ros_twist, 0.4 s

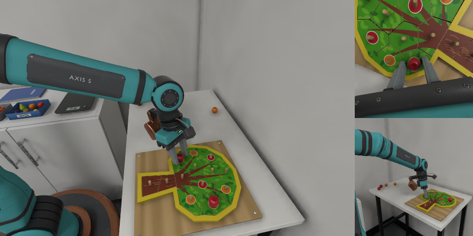R 530 -232 36, 3 -20 -98, -98 -18 0, 36. Base. Camera 299 -536 483, 48 64 -60, 78 -62 -4

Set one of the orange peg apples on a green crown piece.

twist: {linear: {x: -0.002, y: -0.001, z: 0.011}, angular: {x: 0.00, y: 0.00, z: 0.00}}
gripper: {position: 0.036}
cmd_vel: {linear: {x: 0.000, y: 0.000}, angular: {z: 0.000}}
